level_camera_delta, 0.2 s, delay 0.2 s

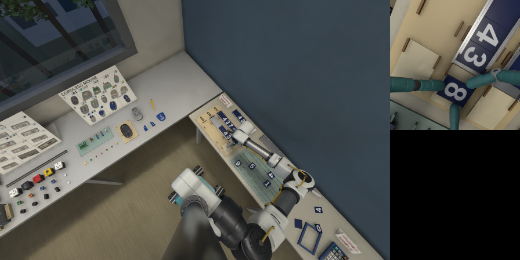R 290 1152 337, -2 100 -1, 80 2 60, 37, tips 0 -23 166, 23 12 167, -23 12 168. Base. Camera 1144, 0 93 36, 100 0 0

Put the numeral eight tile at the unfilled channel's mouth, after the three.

R502501500499500499485t500502500i495499498m506499498 B500500500
